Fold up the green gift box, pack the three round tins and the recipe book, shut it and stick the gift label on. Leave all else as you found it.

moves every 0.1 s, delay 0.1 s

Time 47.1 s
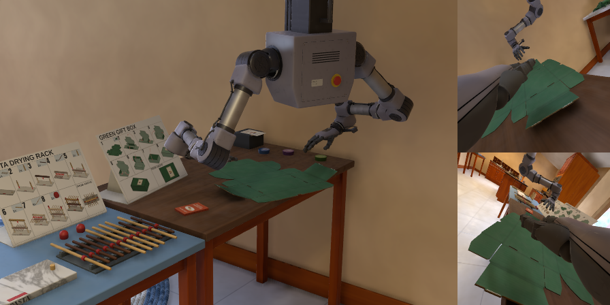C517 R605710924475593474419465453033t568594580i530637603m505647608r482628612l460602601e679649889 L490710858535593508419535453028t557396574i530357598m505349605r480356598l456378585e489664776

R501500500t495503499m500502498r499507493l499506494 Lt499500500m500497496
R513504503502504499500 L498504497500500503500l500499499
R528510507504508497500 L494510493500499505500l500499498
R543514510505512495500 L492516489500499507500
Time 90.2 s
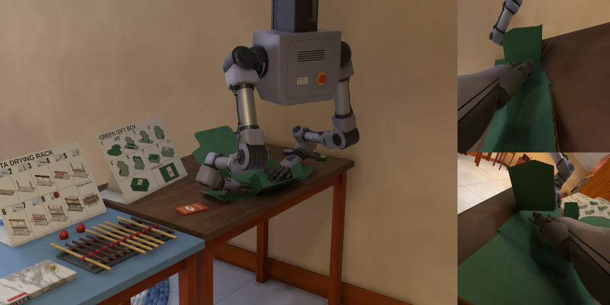C517 R568744921482597484430476432030t556604574i530643597m505654601r480644598l456620588e623676880 L508741860511594533428531438029t556396575i530357597m505347602r480355597l456378585e523666772

Rm500474522l500502497 L520501526502507502500
Rr501497503 L522500528501507502500
L517496521500504500500
L505481506495498496500
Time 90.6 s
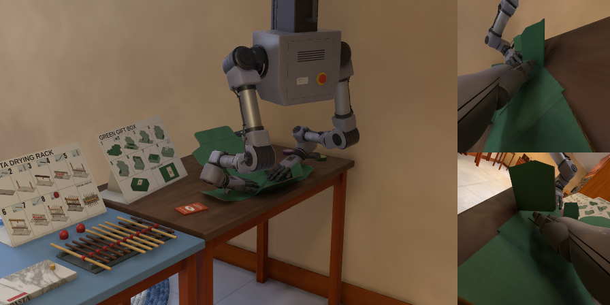C517 R568744921481597484430475432030t556604574i530643597m505654601r480644598l456619589e623676880 L514742868512593534423531444029t556396575i530356596m505347602r480355597l456378585e531669782

Ri499492508 L494463494491494492500t500500499i500500501
Rm500474521 L486454487489494491500
L482456486491496492500
Ri499493508 L477468481494497496500
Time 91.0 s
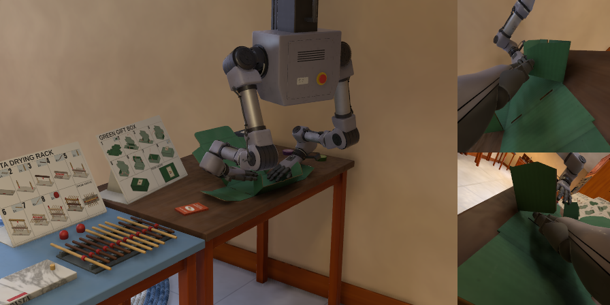C517 R568744921482597484430476433030t556604574i530643597m505654601r480644598l456620588e623676880 L514729867519595526429531437029t555396574i530356597m505347602r480355597l456378585e531668780

Rm500473522r500498503 L474484474496497499500
L468494465497497501500
Ri499494507 L464497460498497502500t500500501
Rm500472522r500498502 L465498461498497503500
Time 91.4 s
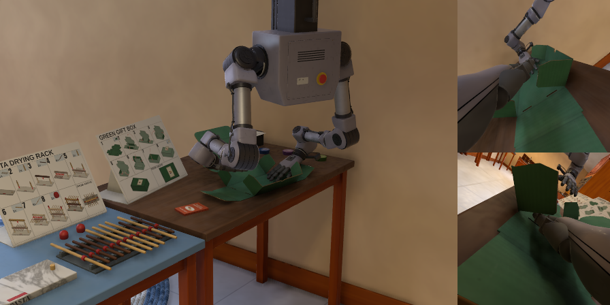C517 R568744921482597484430476432030t556604574i530643597m505654601r480645598l456620588e623676880 L503720858520596520433528432029t555396574i530356597m505347602r480355597l456378585e511662765

Ri499493508r500497503 L471498468498497503500
Ri499493507r500498502 L483499480
Ri499492508 L492500491
Ri499494506 L500501499
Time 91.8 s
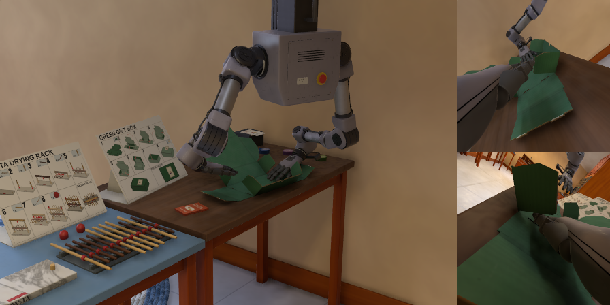C517 R568744921481597484431475432030t556604574i530643598m505654602r480644598l456620588e623676880 L491720844516597518434524429029t556396575i530357597m505347602r480355597l456378585e487644751

hold
Ri499494505 L499500497499499500500
Ri499494505r500498501 L489502486499497501500
Ri499494504 L477504472498495502500
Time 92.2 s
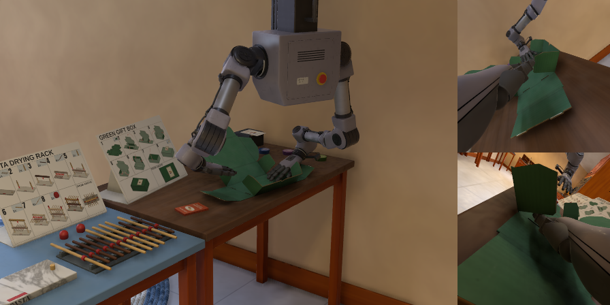C517 R568744921482597483431475432029t556604574i530642598m505653602r480644598l456620588e623676880 L491720844516597518435524428029t555396575i530357597m505347602r480355597l456378585e487643751

Ri499495503 L467506461497494502500
Ri499496502 L464507458497494502500
Ri499495503r500499501 L461515458496496503500
Ri499498502r500499501 L462523463495498504500
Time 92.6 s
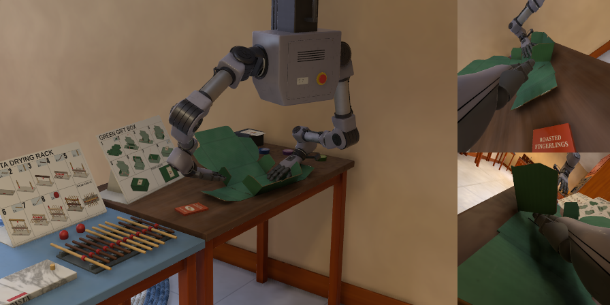C517 R568744921482597484430475433030t556604574i530643596m505654601r480644597l456620588e622676880 L479722831513598516440520423029t555396575i530357597m505347602r480355597l456378585e465622749

Ri499499501 L477531477497499503500
Ri499496505r500499501l500499501 L492536490
Ri499499501r500499501l500502497 L504532502499501500500
Ri499496506m500471523 L508521509499502500500
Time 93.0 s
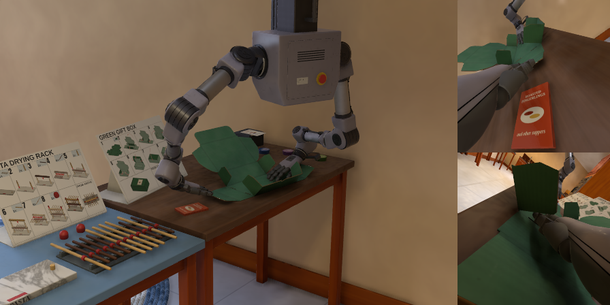C517 R568744921482597484430476432030t556604574i530643595m505655600r480645596l456620588e623676880 L469734820508599512441515421029t555396575i530357597m505347602r480355597l456378585e468627750

Ri499498503m500470523r500499502 L512511518500505500500
Rm500470524 L518505526501508499500
Ri499495505 L522502531502509498500
Ri499496505r501497504 L522500530502508498500
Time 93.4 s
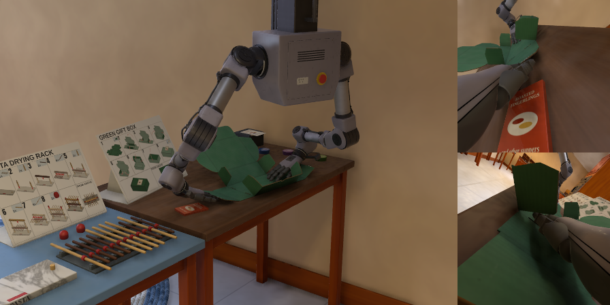C517 R568744921482597484430476432031t556604574i530644596m505655600r480645596l456620588e623676880 L474740827510599512436516425029t555396575i530357597m505347602r480355597l456378585e481642753

Ri499496505 L523499528502507498500
Ri499496505 L522497526502505497500
Ri499494507 L521489522503502496500
L520481519504501496500
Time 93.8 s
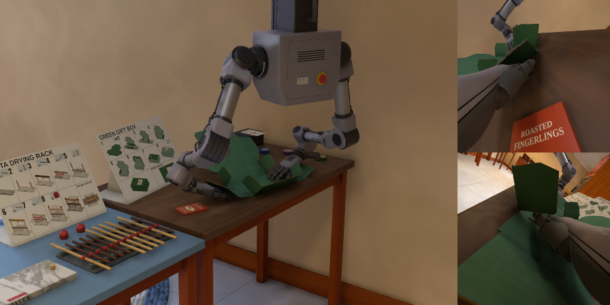C517 R568744921482597484430476432031t556604574i530644596m505655600r480645597l456620588e623676880 L483740839515598514429520432028t555396575i530357597m505349604r480355597l456378585e491654760

L519479517504500496500
L516483514
L501498500500500500500m500497497
L482513482497500503500
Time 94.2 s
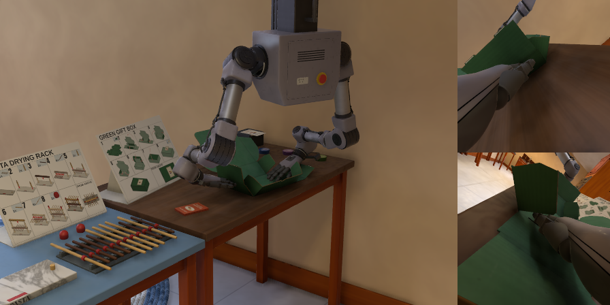C517 R568744921482597484430476432030t556604574i530643597m505654601r480645597l456620588e623676880 L491732847519596518430526434028t555396575i530357597m505350605r480355597l456378585e495656760

L470515469496499504500m500496496
L469508465496497504500m500496496
L471498464497494503500m500499498
Rr501497504 L474490463498491502500m500501501
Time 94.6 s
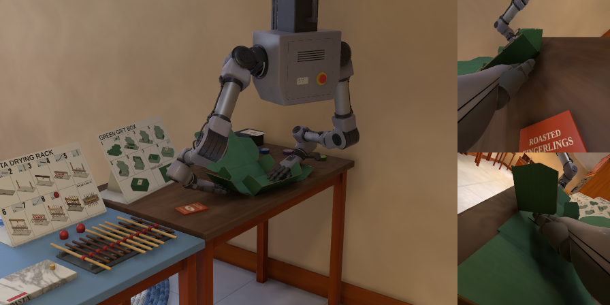C517 R568744921482597484430476432030t556604574i530643597m505654601r480645597l456620588e623676880 L481737837514598514430520432030t555396575i530357597m505345600r480355597l456378585e487650757

L478480467499490501500
Rr501497503 L484472473500491500500m500501501
L492468484501494500500
Rr501495505 L502469498502497499500
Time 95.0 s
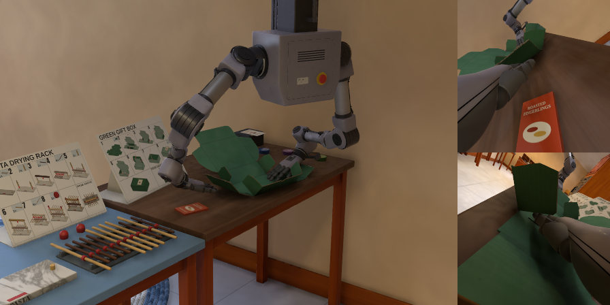C517 R568744921482597484430476433030t556604574i530643597m505654601r480645598l456620588e623676880 L472729824511598514439518423030t555396575i530357597m505346601r480355597l456378585e465624750

Rr501497503 L511471508503499497500
L518478515504500496500
L525488522505501495500
L530496525505500496500
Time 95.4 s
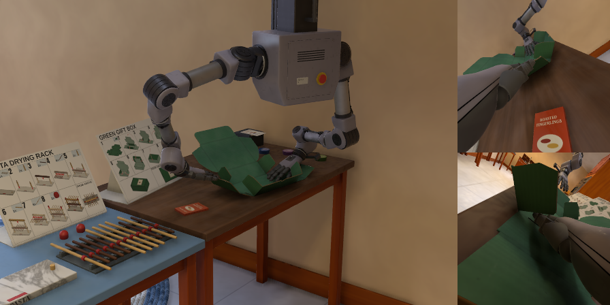C517 R568744921482597484431476432030t556604574i530643597m505654601r480644598l456620588e623676880 L475718827513598518442522422029t555396575i530357597m505347602r480355597l456378585e447606760

L528501526503500497500
L526504526502500498500
L524507524502499499500
L522510520502499500500
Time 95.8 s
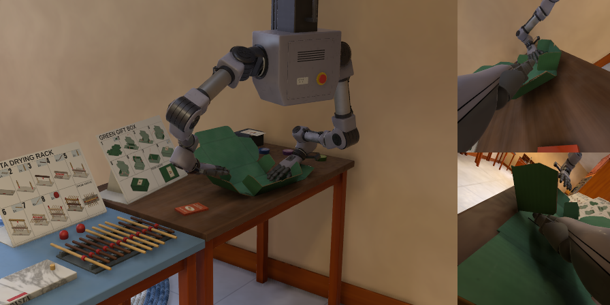C517 R568744921482597484430476432030t556604574i530643597m505654601r480644598l456620588e623676880 L487717838518596523443529423029t555396575i530357597m505347602r480355597l456378585e470626748

L518515515500500501500
Ri499495505 L512523509496500503500
L506530504492500505500
Ri499495505 L503533501492500506500
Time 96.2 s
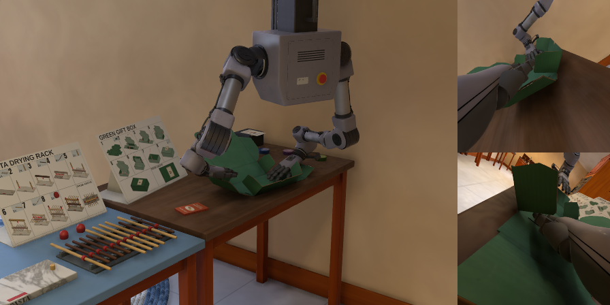C517 R568744921482597484430476432030t556604574i530643597m505654601r480644598l456620588e623676880 L494724844517596522442528423029t555396575i530357597m505347602r480355597l456378585e494645750

L501531500493500505500
L500526499496500503500
Ri499495506 L500522499498500502500
Ri499495506r501498503 L499520498
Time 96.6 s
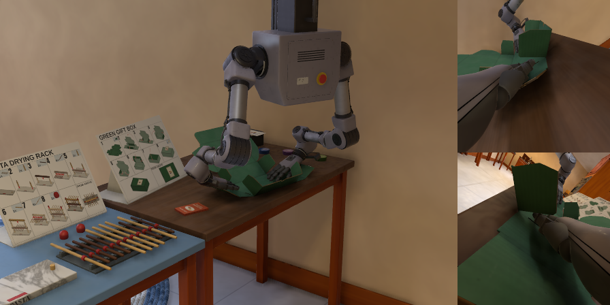C517 R568744921482597484430476432030t556604574i530643597m505654601r480645597l456620588e623676880 L495736845511599513441517421029t555396575i530357597m505347602r480355597l456378585e509657758

Ri499495506 L499517498
L499514498
Rr500498502 L499511498i500502502m500502503
Ri499495505l500499501 L500509498i500503503m500503504
